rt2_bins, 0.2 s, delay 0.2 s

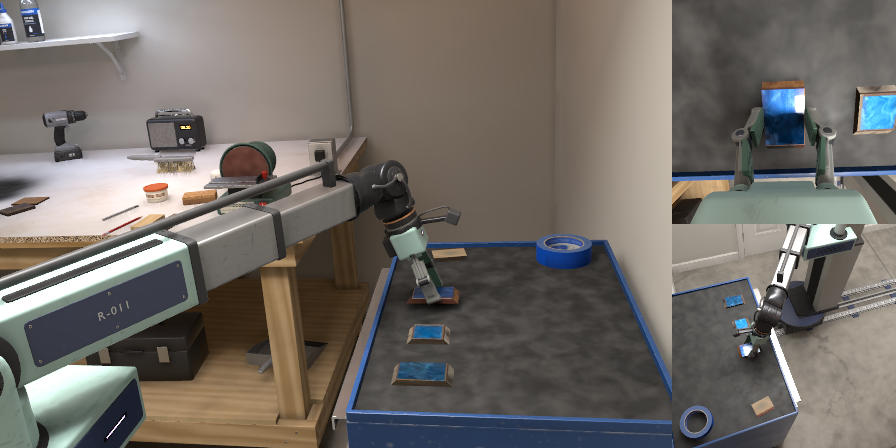R 549 618 32, 36 0 -93, -1 -100 0, 52. Base. Camera 659 -605 590, -22 92 -32, 98 20 -9

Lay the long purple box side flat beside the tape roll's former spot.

0 128 128 127 128 128 127 11 128 128 128
